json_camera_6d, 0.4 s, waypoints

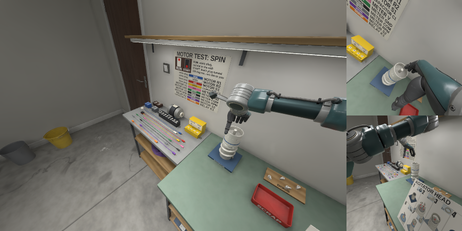R 283 49 566, 1 82 58, 67 -43 61, 96, tips 15 -12 123, 21 106 124, 4 106 125, -13 107 122, -28 104 102. Base. Head 0 35. Camera 708, 0 -82 -58
{"arm": {"position": [0.283, 0.049, 0.566], "rotation": [-0.746, -0.378, 0.548, 0.665, -0.435, 0.607], "gripper": 0.096, "thumb": [0.015, -0.012, 0.123], "index": [0.021, 0.106, 0.124], "middle": [0.004, 0.106, 0.125], "ring": [-0.013, 0.107, 0.122], "little": [-0.028, 0.104, 0.102]}, "base": [0.000, 0.000, 0.000], "head": [0.001, 0.611]}

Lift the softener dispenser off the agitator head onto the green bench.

{"arm": {"position": [0.357, 0.036, 0.630], "rotation": [-0.719, -0.393, 0.573, 0.695, -0.423, 0.582], "gripper": 0.096, "thumb": [0.015, -0.012, 0.123], "index": [0.021, 0.106, 0.124], "middle": [0.004, 0.106, 0.125], "ring": [-0.013, 0.107, 0.122], "little": [-0.028, 0.104, 0.102]}, "base": [0.000, 0.000, 0.000], "head": [0.001, 0.611]}
